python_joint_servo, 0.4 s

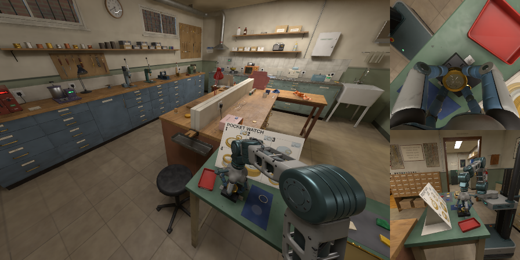R joints -19 -29 14 105 0 61 43, 462 328 52, 0 0 -100, 100 10 0, 50, tips 0 -35 157, 35 0 157, 0 34 157, -35 0 157. Torso joints 543. Base. Camera 11 219 658, 67 53 -52, 62 -78 0
arm.servo_j([-0.333, -0.507, 0.246, 1.827, -0.002, 1.067, 0.746])
arm.gripper.move(0.050)
arm.move_thumb(0.000, -0.035, 0.157)
arm.move_index(0.035, 0.000, 0.157)
arm.move_middle(0.000, 0.034, 0.157)
arm.move_ring(-0.035, 0.000, 0.157)
torso.move(0.543)
base.move(0.000, 0.000, 0.000)

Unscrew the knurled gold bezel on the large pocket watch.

arm.servo_j([-0.241, -0.638, 0.274, 1.787, -0.002, 1.077, -0.071])
arm.gripper.move(0.035)
arm.move_thumb(0.000, -0.026, 0.155)
arm.move_index(0.023, 0.000, 0.154)
arm.move_middle(0.000, 0.021, 0.153)
arm.move_ring(-0.023, 0.000, 0.154)
